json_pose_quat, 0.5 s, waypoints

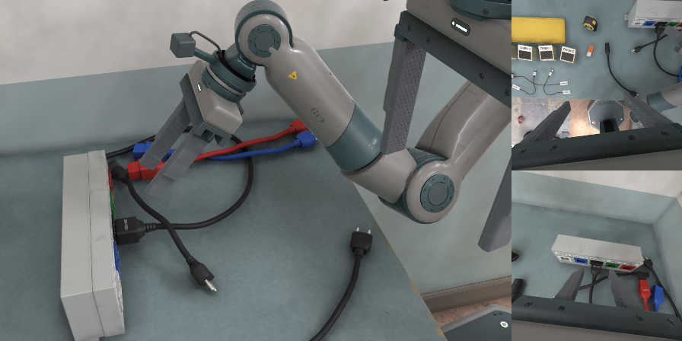R 780 -292 152, 61 -10 -79, -17 -99 0, 58. L 600 58 348, 0 0 -100, 0 -100 0, 128. Camera 907 330 666, -33 -70 -63, -91 41 1
{"right": {"position": [0.780, -0.292, 0.152], "rotation": [0.027, 0.941, -0.081, 0.327], "gripper": 0.058}, "left": {"position": [0.600, 0.058, 0.348], "rotation": [0.000, 1.000, 0.001, -0.001], "gripper": 0.128}}

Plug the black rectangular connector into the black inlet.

{"done": true}
